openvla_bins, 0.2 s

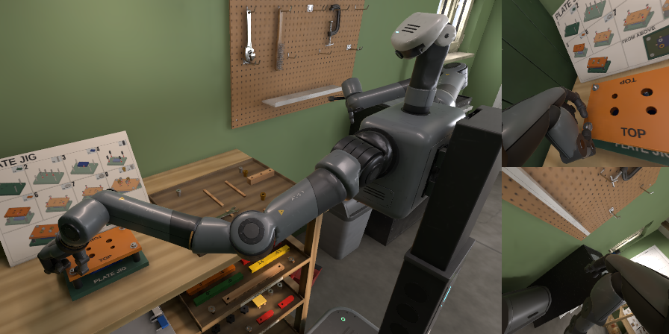R 478 -253 1455, 29 72 64, 28 -70 66, 96, tips 17 -13 122, 29 106 123, 6 107 125, -18 107 121. L -447 259 775, -2 87 49, 96 15 -23, 10, tips 18 -28 108, 26 -65 109, 6 -43 74, -13 -41 66. Base. Camera 687, 1 -87 -49

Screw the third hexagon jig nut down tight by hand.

128 128 128 128 128 128 255 128 128 128 128 128 128 128 128 128 128 128 128 128 128 128 128 128 128 28 128 128 128 128 128 128 128 128 129 128 128 128 128 128 128
